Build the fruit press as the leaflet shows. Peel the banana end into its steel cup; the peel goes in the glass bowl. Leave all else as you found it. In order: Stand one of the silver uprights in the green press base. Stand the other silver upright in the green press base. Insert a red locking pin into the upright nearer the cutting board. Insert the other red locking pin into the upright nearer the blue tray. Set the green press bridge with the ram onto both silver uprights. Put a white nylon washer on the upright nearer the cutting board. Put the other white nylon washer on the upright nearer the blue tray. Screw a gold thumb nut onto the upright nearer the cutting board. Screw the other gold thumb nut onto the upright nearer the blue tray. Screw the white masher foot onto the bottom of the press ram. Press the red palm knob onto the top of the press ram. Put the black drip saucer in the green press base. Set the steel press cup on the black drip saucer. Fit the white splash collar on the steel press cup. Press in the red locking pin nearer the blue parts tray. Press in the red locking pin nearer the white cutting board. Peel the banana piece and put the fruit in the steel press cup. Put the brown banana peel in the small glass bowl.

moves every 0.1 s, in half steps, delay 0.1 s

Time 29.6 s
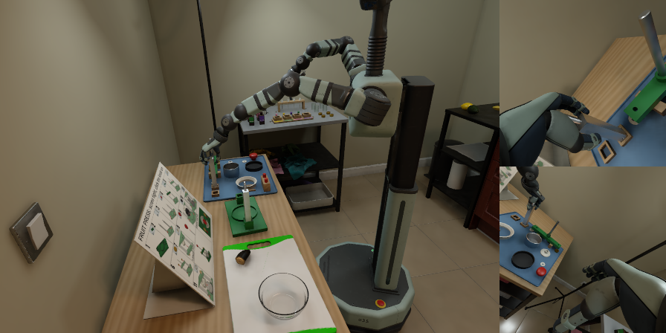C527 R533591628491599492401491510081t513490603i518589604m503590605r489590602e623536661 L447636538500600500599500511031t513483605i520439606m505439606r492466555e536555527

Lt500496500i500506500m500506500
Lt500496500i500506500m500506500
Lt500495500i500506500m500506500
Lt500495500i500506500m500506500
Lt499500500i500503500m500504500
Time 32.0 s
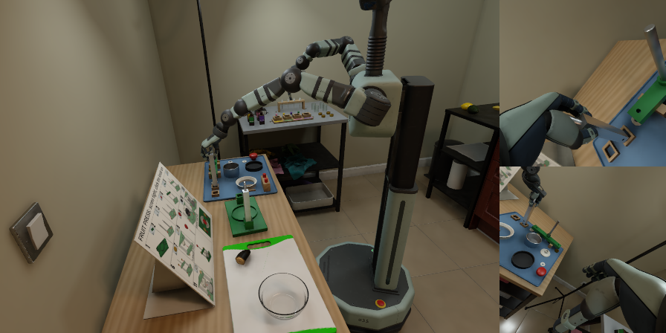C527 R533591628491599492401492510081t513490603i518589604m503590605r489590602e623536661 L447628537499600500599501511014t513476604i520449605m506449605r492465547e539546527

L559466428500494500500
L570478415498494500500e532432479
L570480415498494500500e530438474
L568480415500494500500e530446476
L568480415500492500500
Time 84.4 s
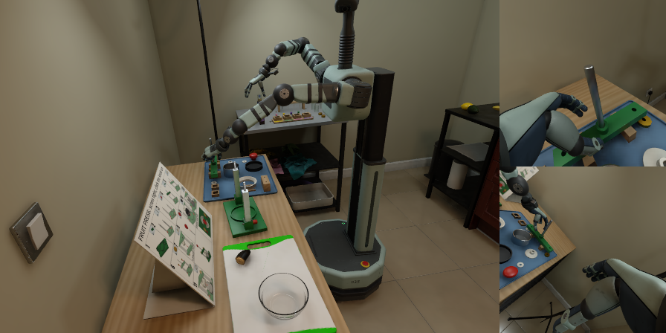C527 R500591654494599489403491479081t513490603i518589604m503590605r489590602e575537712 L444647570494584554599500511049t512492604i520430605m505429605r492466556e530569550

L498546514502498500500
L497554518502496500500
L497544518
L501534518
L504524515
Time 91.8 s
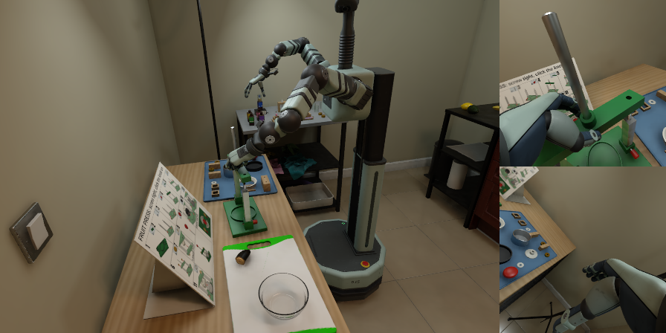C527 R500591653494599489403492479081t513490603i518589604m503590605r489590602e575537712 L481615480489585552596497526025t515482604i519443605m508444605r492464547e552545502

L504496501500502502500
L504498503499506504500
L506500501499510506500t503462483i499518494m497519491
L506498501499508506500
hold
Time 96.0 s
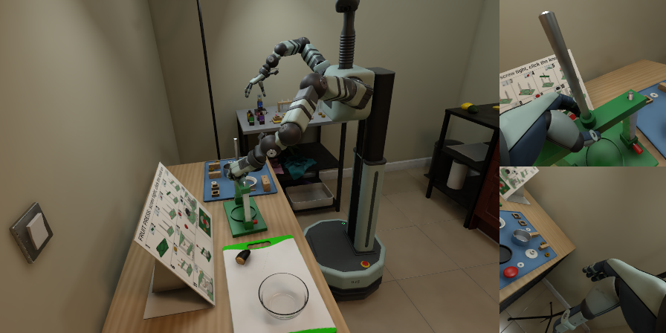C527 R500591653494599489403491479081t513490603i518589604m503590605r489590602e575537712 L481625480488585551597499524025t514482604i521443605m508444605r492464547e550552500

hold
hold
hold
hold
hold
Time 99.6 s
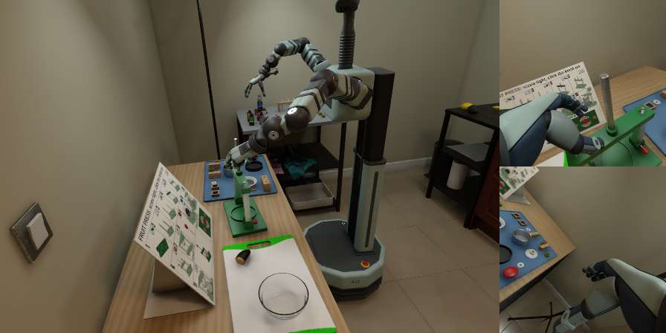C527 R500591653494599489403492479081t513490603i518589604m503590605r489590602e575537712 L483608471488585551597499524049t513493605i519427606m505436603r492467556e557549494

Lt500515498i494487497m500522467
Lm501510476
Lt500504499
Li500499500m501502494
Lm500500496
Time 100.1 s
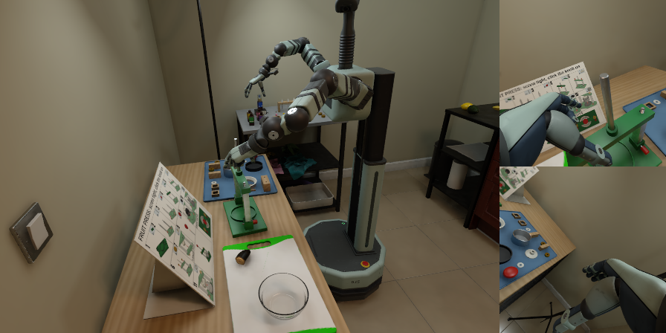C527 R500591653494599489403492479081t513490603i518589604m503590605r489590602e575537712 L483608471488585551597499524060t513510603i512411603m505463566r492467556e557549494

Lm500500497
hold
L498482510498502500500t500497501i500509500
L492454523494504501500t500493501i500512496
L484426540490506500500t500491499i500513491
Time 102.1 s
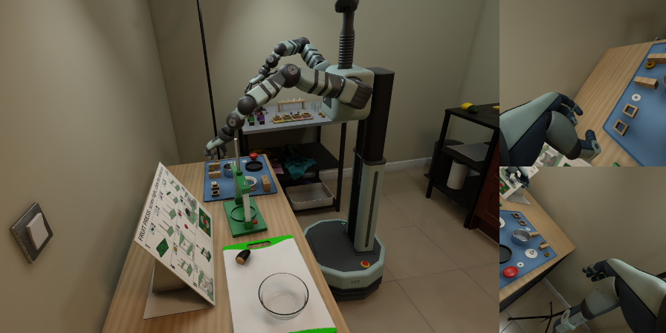C527 R500591654494599489403492479081t513490603i518589604m503590605r489590602e575536712 L455631521500600505599501487019t514483591i514438592m505463562r492466555e533552542

L486602528492506501500
L488590525494504501500
L493562517496504501500
L499528508
hold
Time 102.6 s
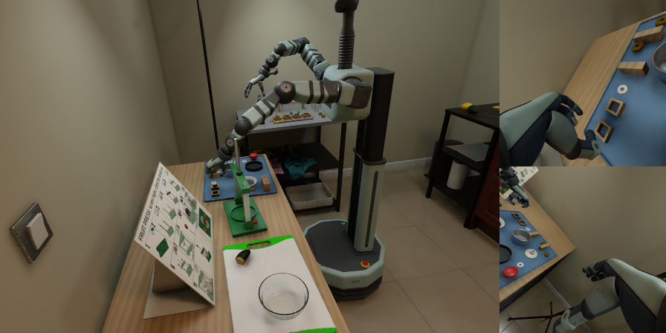C527 R500591654494599489403492479081t513490603i518589604m503590605r489590602e575537712 L452651526500600500599500483019t514483591i514438592m505463562r492466555e530566544

hold
hold
hold
hold
L501500496
hold
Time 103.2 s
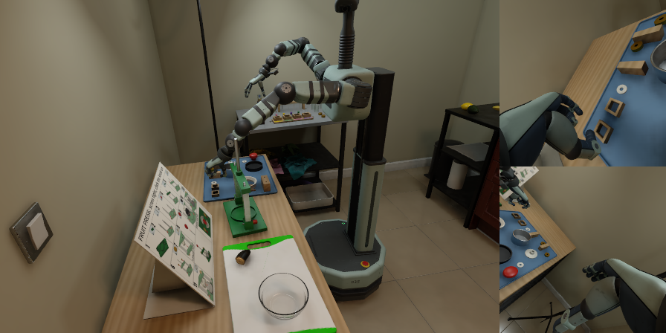C527 R500591654494599489403491479081t513490603i518589604m503590605r489590602e575537712 L452650526500600500599500483019t514483591i514438592m505463562r492466555e530566543

hold
L504498499
hold
hold
B501497492
B502490477
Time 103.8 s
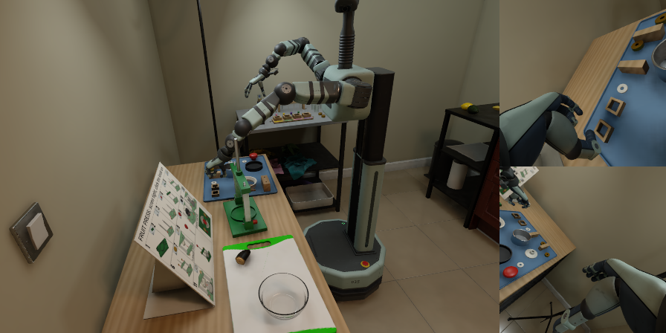C527 R500591654494599489403492479081t513490603i518589604m503590605r489590602e576537713 L452651526500600500599500483019t514483591i514438592m505463562r492466555e530566544

B503485463
B504484461
B503488473
hold
hold
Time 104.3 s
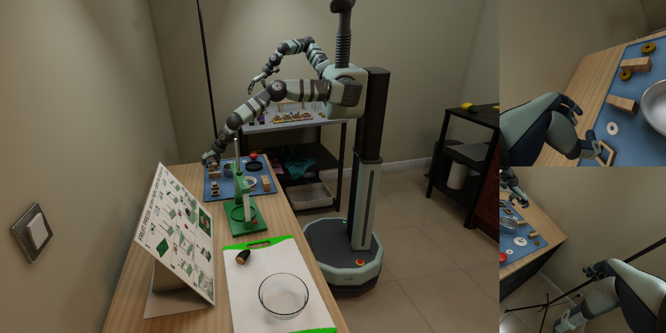C527 R504591675493599489401492490081t513490603i518589604m503590605r489590602e586537723 L443650553500600499596500472019t514483591i514438592m505463562r492466555e523566560

hold
hold
hold
hold
hold
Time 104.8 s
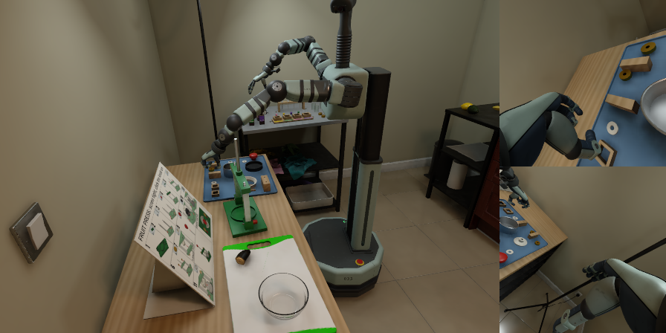C527 R505591671493599490401492489081t513490603i518589604m503590605r489590602e585537722 L444651549500600500596500473019t514483591i514438592m505463562r492466555e523566559

hold
hold
hold
L502518498
L502538500
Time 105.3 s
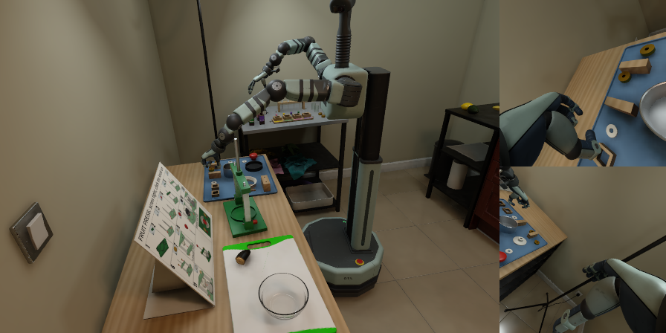C527 R505591672493599490401491489081t513490603i518589604m503590605r489590602e585537723 L444651550500600500596500473019t514483591i514438592m505463562r492466555e523567559

L502550500
L502544498
L502528498
hold
hold
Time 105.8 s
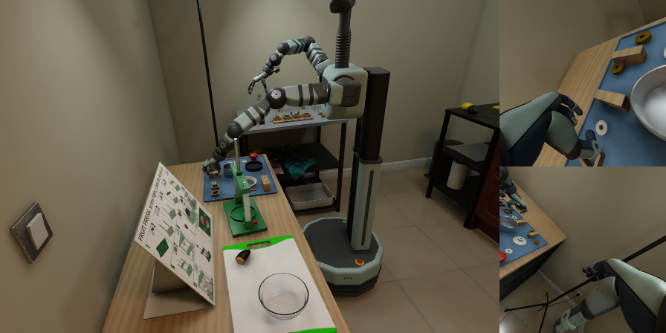C527 R504591672493599490401492489081t513490603i518589604m503590605r489590602e585537723 L444661550500600500596500473019t514483591i514438592m505463562r492466555e523574557

hold
L504498501
hold
L504512499
L504534499
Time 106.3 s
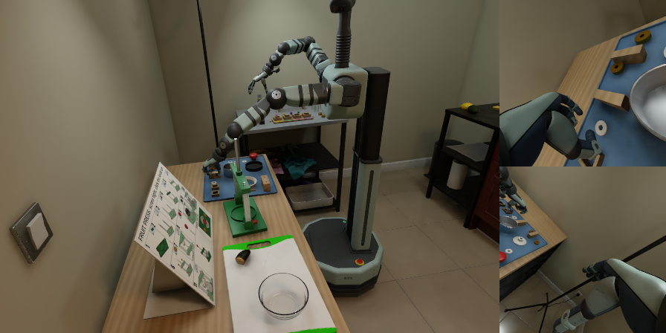C527 R505591672493599490401491489081t513490603i518589604m503590605r489590602e585537723 L444661550500600500596500473019t514483591i514438592m505463562r492466555e523575557

L504548499
L502544498
L502530498
hold
L504500501500498500500
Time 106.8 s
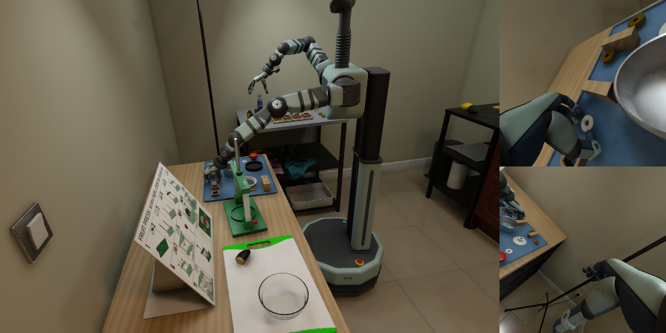C527 R504591672493599490401492489081t513490603i518589604m503590605r489590602e585537723 L444671550500600500596500473019t514483591i514438592m505463562r492466555e523583554

hold
L504498501500500500500
L502500498
L502502498
L504504499
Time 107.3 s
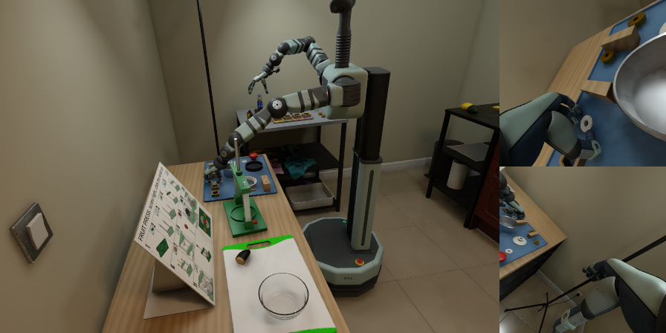C527 R505591672493599490401491489081t513490603i518589604m503590605r489590602e585537723 L444671550500600500596500473019t514483591i514438592m505463562r492466555e523584554

L504504499
L504504499
hold
L506504499
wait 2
Lt500498500i500502500
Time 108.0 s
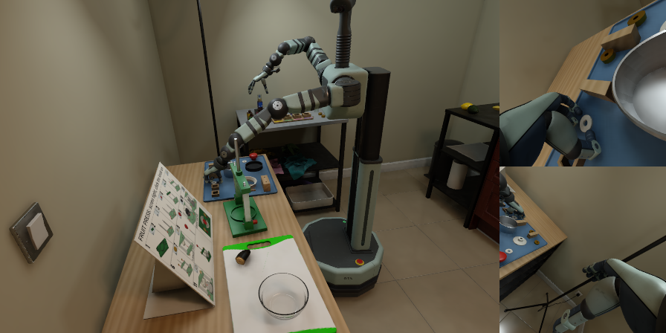C527 R505591672493599490401491489081t513490603i518589604m503590605r489590602e585536723 L444672550500600500596500473019t514482591i514438591m505463562r492466555e524584553

Lt500495500i500505500
hold
hold
Li500504501
L504504499i500504501
Lt500498500i500505501
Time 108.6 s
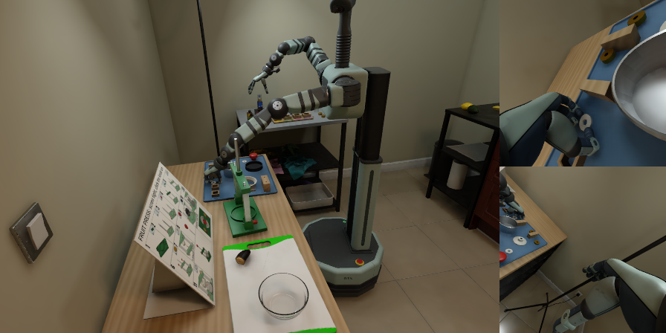C527 R505591672493599490401491489081t513490603i518589604m503590605r489590602e585536723 L444671550500600500596500473012t514478591i514443591m505463562r492466555e524585553

Lt500502500i500501500
Lt500499499i500502499m500500499r500500499
Lt500497498i500503498m500500497r500500497
Li501504499
Lt501497499m500500497
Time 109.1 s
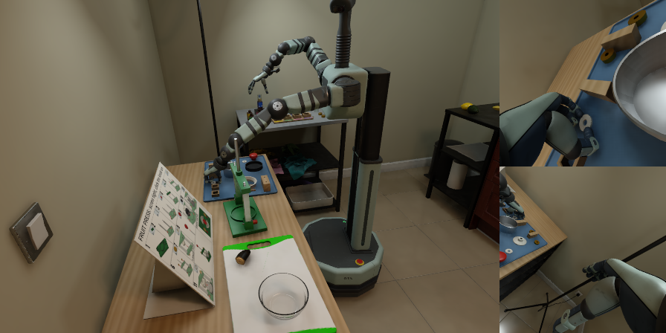C527 R505591672493599490401492489081t513490603i518589604m503590605r489590602e585537723 L444672550500600500596500473011t514478590i514444591m505463560r492466553e524585553

Lm500500497r500500498
Lt500497499i500505499r500500498
Lm500500497r500500498
L506502499
L506494499t501496499i501505499m500500498r500500498
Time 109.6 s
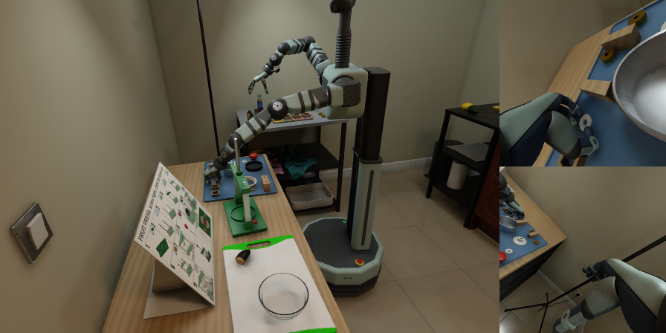C527 R505591672493599490401491489081t513490603i518589604m503590605r489590602e585537723 L444672550500600500596500473011t514477590i514444591m505463556r492466551e524585553

L506486499
L504472499m500500498r500499498
L503460496
L501440482498498502500
L499428464493498503500t500495499i501505499m500499499r500499499
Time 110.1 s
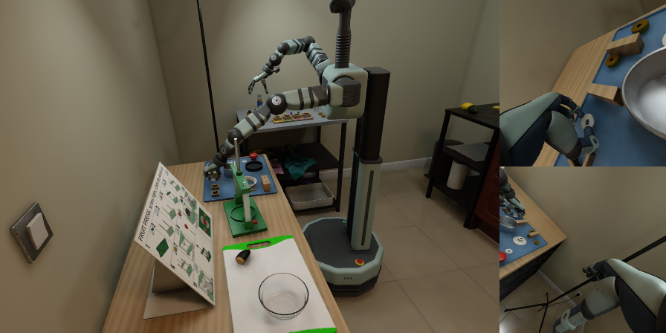C527 R505591672493599490401492489081t513490603i518589604m503590605r489590602e585537723 L444664549500600499597500474010t515477590i515445591m505463554r492465548e523577555

L495422441490496502500
L493424426487494504500
L493424416487494504500
L495426416487494504500
L499428415488494502500
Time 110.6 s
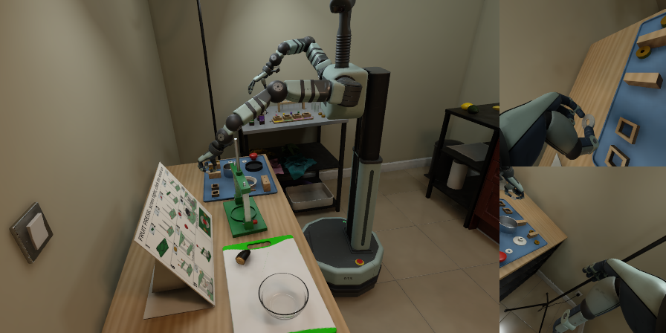C527 R505591672493599490401492489081t513490603i518589604m503590605r489590602e585537723 L442644530497599489598501478010t515477591i515445592m505462553r492464547e523564551

L507428414488492502500
L514430411488492500500
L519432412490492500500
L524434411492494499500
L528436411492494497500
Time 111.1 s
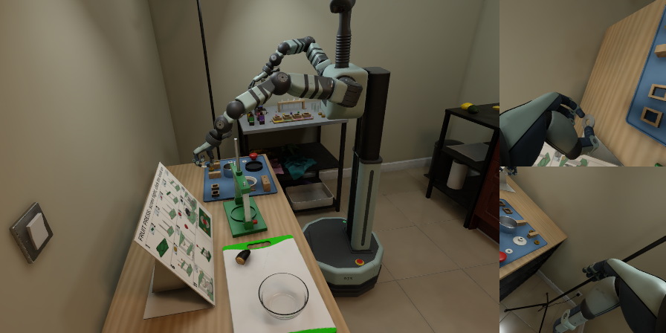C527 R505591672493599490401492489081t513490603i518589604m503590605r489590602e585537723 L445626507498598479599499484010t515477591i515445592m505462553r492464547e526555543

L528438411490492497500
L528436411490492498500
L531436414492494499500
L536440412494494497500
L546448412499496496500
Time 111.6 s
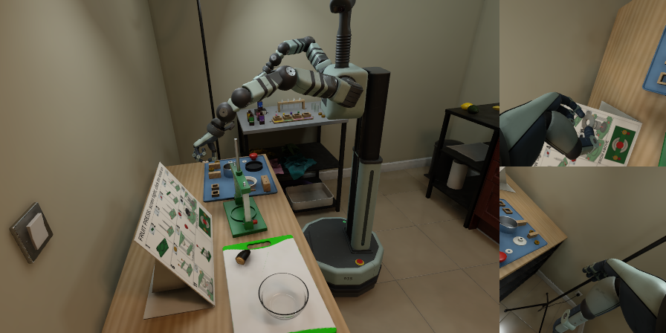C527 R505591672493599490401492489081t513490603i518589604m503590605r489590602e585537723 L453609482502596472599495491010t515477591i515445592m505462553r492464547e532549530

L558458414503498496500
L573472420509502495500e538506421
L584484426515506494500e548514412
L593498431519508495500e557524405
L594510441523512497500e565536405
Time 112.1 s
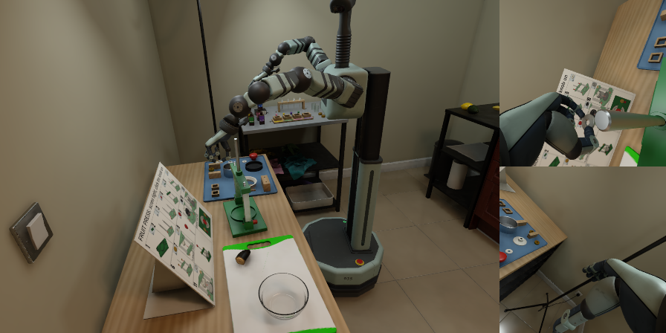C527 R505591672493599490401491489081t513490603i518589604m503590605r489590602e585536723 L471604464505598481599493487010t515477591i515445592m505462553r492464547e543549510

L589536463526518500500e564552415
L575556485529522506500e557558430
L549566499521516507500
L522558503510508503500
L507534509504504501500
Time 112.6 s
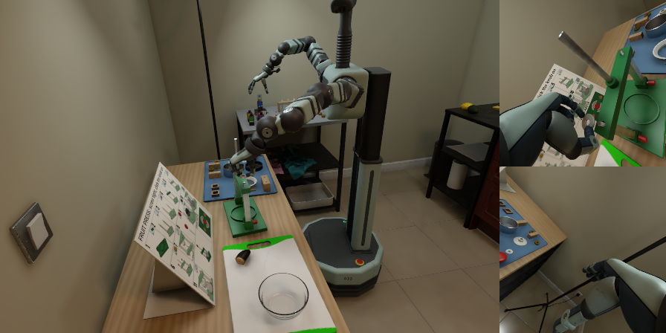C527 R505590671492599490401491489081t513490603i518589604m503590605r489590602e585537722 L486618459501600500596499473010t515477591i515445592m505462553r492464547e554561495

L503512507
hold
hold
hold
hold
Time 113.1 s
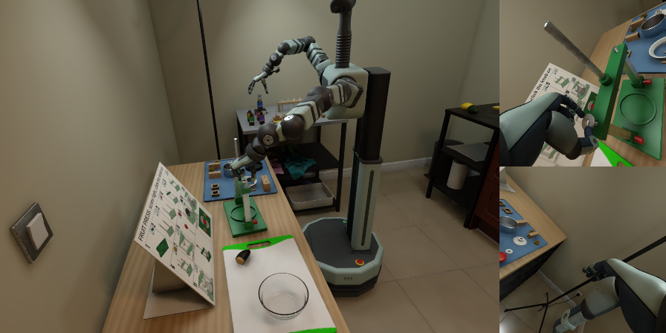C527 R505591671493599490401491489081t513490603i518589604m503590605r489590602e585537722 L486619459501600501596499473010t515477591i515445592m505462553r492464547e555562495

L501496506
L503496509
hold
hold
L504498503
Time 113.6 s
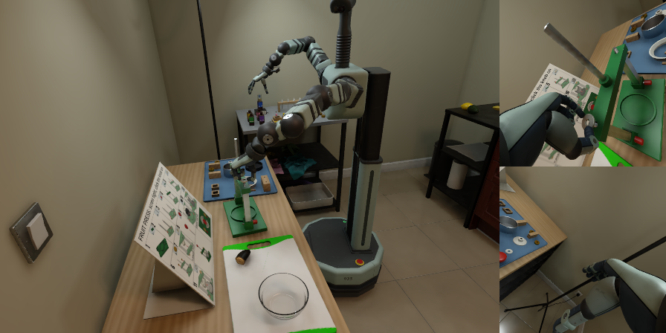C527 R505591671493599490401492489081t513490603i518589604m503590605r489590602e585537722 L486619460501600501596500473010t515477591i515445592m505462553r492464547e554561495

hold
L502500502
L502504502
L502506502
L502504502i500505497r500500499
L502502502
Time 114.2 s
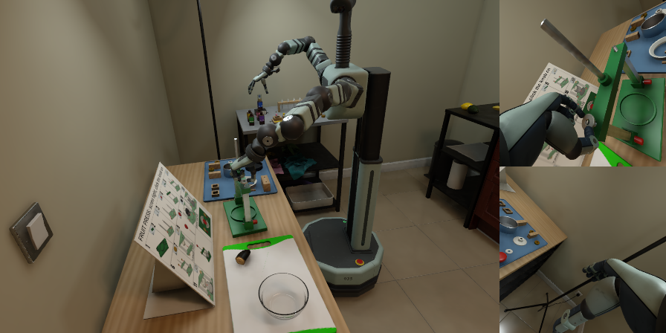C527 R505591671493599490401492489081t513490603i518589604m503590605r489590602e585537722 L486621460501600501596499473010t515477591i515445592m505462553r492464547e554562495

L504502503
L504502503
hold
hold
L504490503
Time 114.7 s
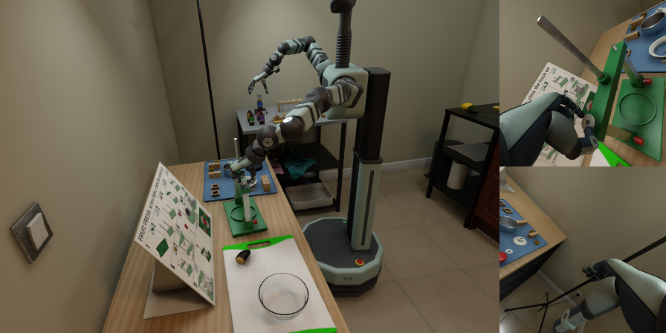C527 R505591671493599490401492489081t513490603i518589604m503590605r489590602e585537722 L486621460501600501596499473011t515477591i515445591m505462553r492464547e554563495

L504484503
L503486505
hold
hold
L504498503
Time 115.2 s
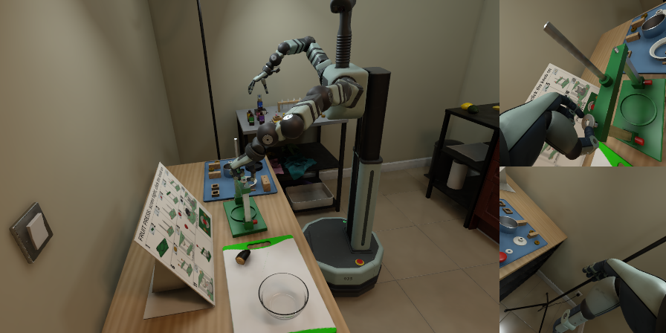C527 R505591671493599490401492489081t513490603i518589604m503590605r489590602e585537722 L486619460501600501596499473011t515477591i515445591m505462553r492464547e554562495

hold
L504500503
L503502505
L503504505
L504504503
L504504503
hold
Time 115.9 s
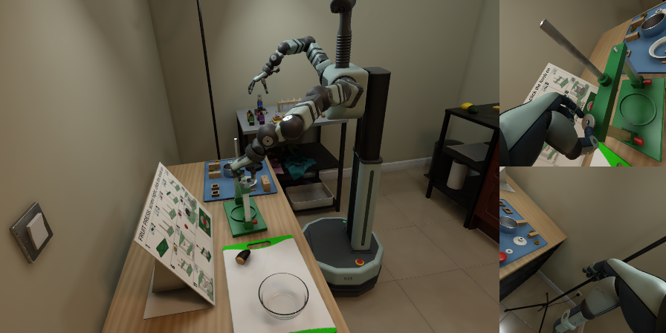C527 R505591672493599490401492489081t513490603i518589604m503590605r489590602e585537722 L486621460501600501596499473011t515477591i515445591m505462553r492464547e554562495

hold
hold
L502500502
L502506502
L504508503
L504508503
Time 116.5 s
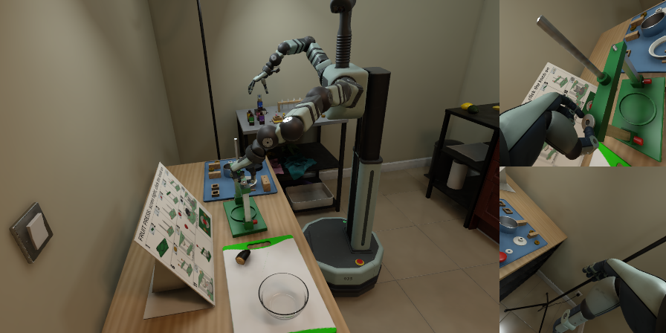C527 R505591671493599490401492489081t513490603i518589604m503590605r489590602e585537722 L486622460501600501596499473011t515477591i515445591m505462553r492464547e554563495

L504508503
L504510503
hold
L504498503
hold
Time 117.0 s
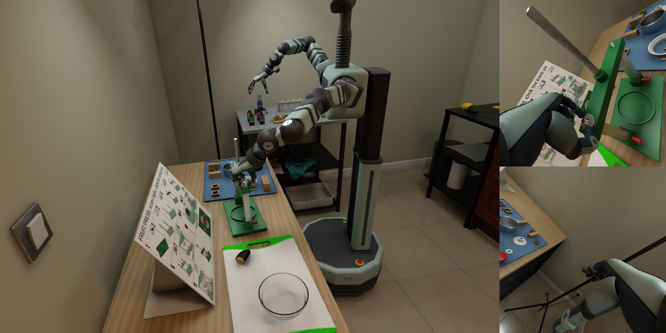C527 R505591672493599490401491489081t513490603i518589604m503590605r489590602e585537722 L486624460501600501596499473011t515477591i515445591m505462553r492464547e554564495

hold
hold
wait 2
Lt500495498i501504499
L501498504t500497499i500502499
Lt500501500i500500499
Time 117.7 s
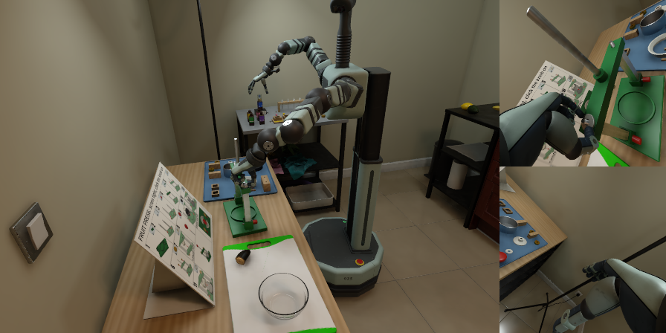C527 R505591671493599490401492489081t513490603i518589604m503590605r489590602e585537722 L486624460501600501596499473011t515477591i515445591m505462553r492464547e554564495

Li500499500
hold
Lt500502500i500498500
Lt499505500i499495500m500501504r500501504
Li499494500m500502506r500502506
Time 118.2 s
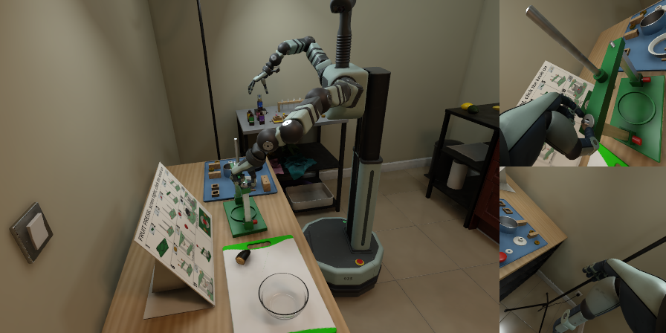C527 R505591671493599490401492489081t513490603i518589604m503590605r489590602e585537722 L486624460501600501596499473014t514480591i514443591m505463554r492464547e554564495

Lm500501507r500502507
Lm500500505
Lm500499504r500500503
L504488503
L504474503
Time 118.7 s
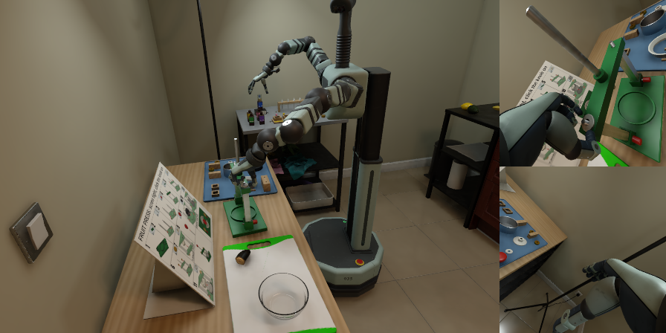C527 R505591671493599490401492489081t513490603i518589604m503590605r489590602e585537722 L486624460501600501596499473019t514483591i514438591m505463562r492466555e554563495

L507454509
L512436516502500502500e499438520
L521440536503500505500e490410539
L536460554507498507500e479404559
L545476563509496509500
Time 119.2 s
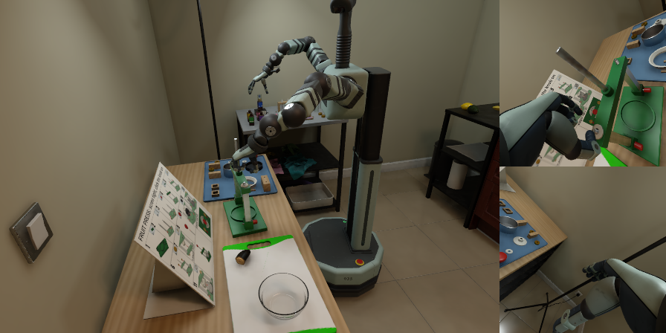C527 R505591672493599490401491489081t513490603i518589604m503590605r489590602e585537722 L490611468496600504596505474019t514483591i514438591m505463562r492466555e552546503

L549482574511494510500
L552488585511494510500e503422563
L548494598511494510500e522420556
L540502609513496508500e529430549
L529510614512498504500e511452550
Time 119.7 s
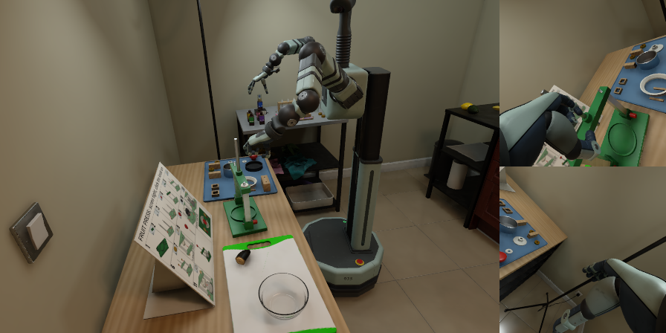C527 R505591672493599490401491489081t513490603i518589604m503590605r489590602e585537722 L500609492487598512597516480019t514483591i514438591m505463562r492466555e553526519

L517518616510498502500
L511522615508498501500
L509524613508498501500
L509524611508498501500
L509526611506498501500
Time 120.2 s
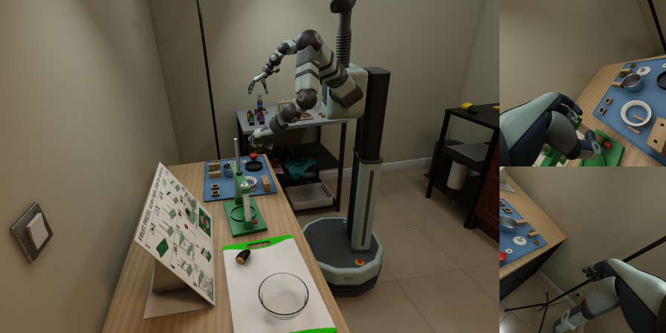C527 R504591672493599490401492489081t513490603i518589604m503590605r489590602e585536722 L502614519485597518597518482019t514483591i514438591m505463562r492466555e550520534

L507530610504500501500
L502534609
L498538607502502498500
L494540606500504498500e467524582
L492544604499506496500e469530594
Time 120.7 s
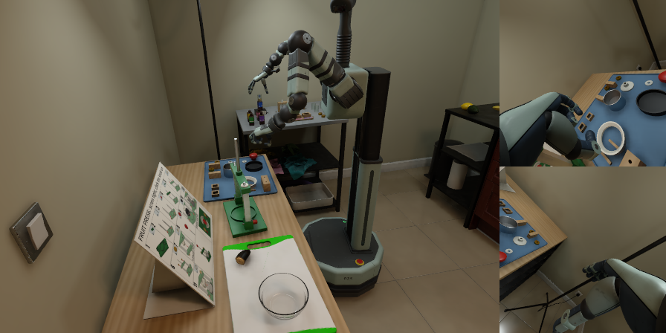C527 R505591672493599490401492489081t513490603i518589604m503590605r489590602e585536722 L501623547486597519597518482019t514483591i514438591m505463562r492466555e544522551

L490548604497506495500
L489552601495506495500e486530593
L487554599493508495500e495522572
L485554597493508495500e499518548
L483554597493508495500e497520536
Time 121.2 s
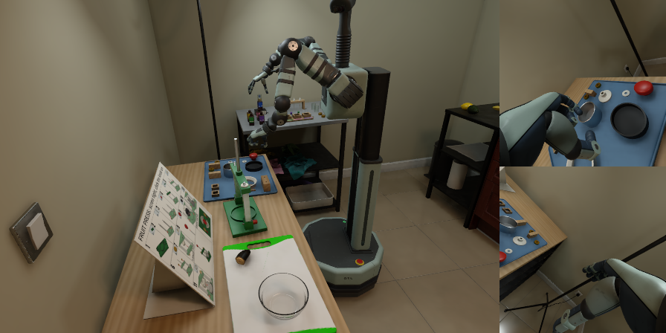C527 R505591672493599490401491489081t513490603i518589604m503590605r489590602e585537722 L498637574492598515596512474019t514483591i514438591m505463562r492466555e540529571

L477554596491510495500e488526525
L470556591489512494500e478536511
L459560585489516494500e466550497
L446560575486518496500e457564487
L442556562486518498500e460570494
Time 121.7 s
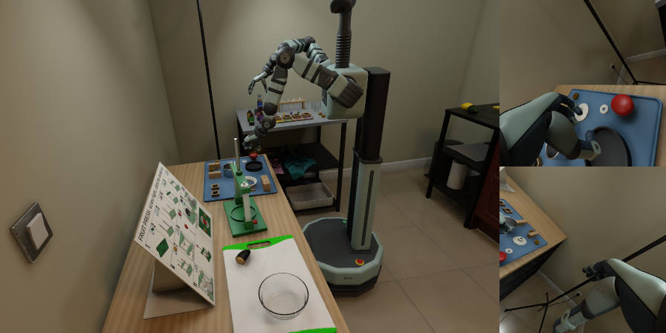C527 R505591672493599490401491489081t513490603i518589604m503590605r489590602e585536722 L488653597499600507592504462019t514483591i514438591m505463562r492466555e534540573

L445550552486518500500e468568497
L464534535490514500500e478552497
L486514514e490526498
hold
L503496496
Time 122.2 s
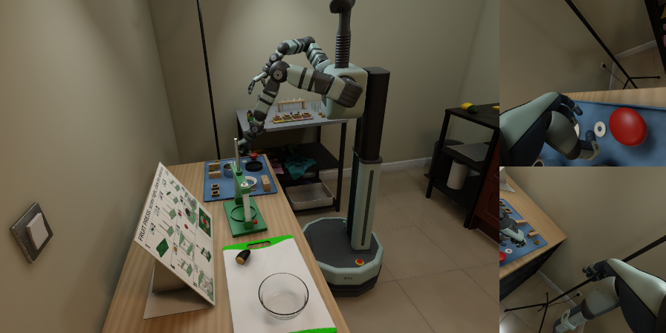C527 R505591672493599490401492489081t513490603i518589604m503590605r489590602e585537722 L480661604500600499588500453019t514483591i514438591m505463562r492466555e529550573

hold
L501514496
L499538496502500498500
L499550496
L499544496
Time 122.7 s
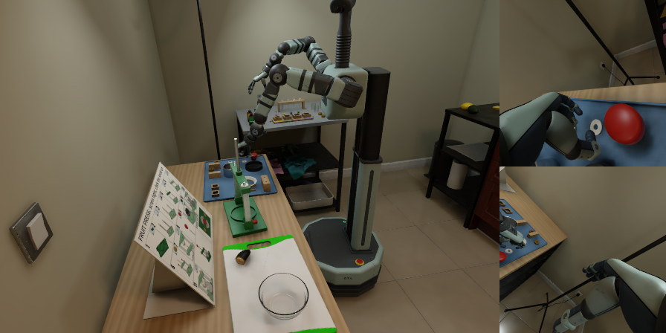C527 R505591672493599490401491489081t513490603i518589604m503590605r489590602e585537722 L479667604500600500588500453019t514483591i514438591m505463562r492466555e527555573

L501528496
hold
hold
L502498498
hold
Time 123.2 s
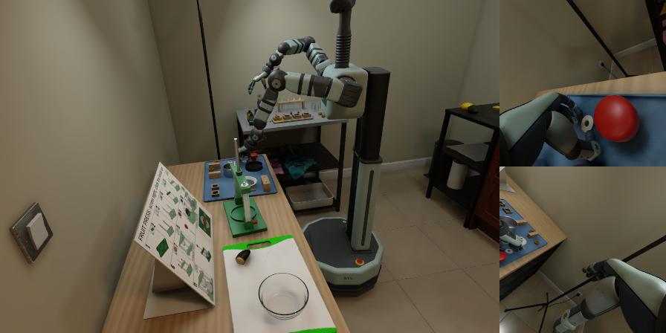C527 R505591672493599490401491489081t513490603i518589604m503590605r489590602e585537722 L479671604500600500588500453019t514483591i514438591m505463562r492466555e527559573

hold
L503498496
L503500494
L501500492
hold
hold
